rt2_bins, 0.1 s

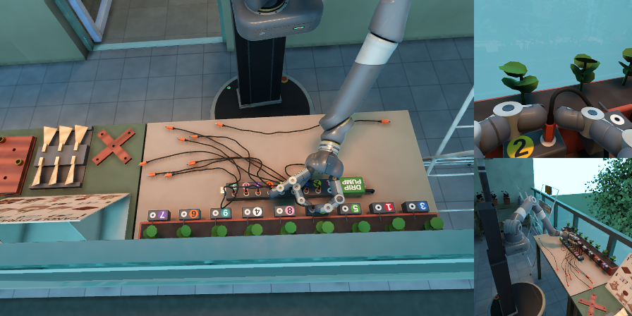R 747 19 118, 87 -45 -20, -46 -89 0, 6, tips 0 -18 158, 30 122 159, 0 11 160, -30 125 157. Base. Camera 961 -172 1009, -42 0 -91, 13 99 -7

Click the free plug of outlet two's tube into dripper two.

0 127 128 126 128 128 128 252 128 128 128 128 128 128 128 127 128 128 128 128 128 128 128
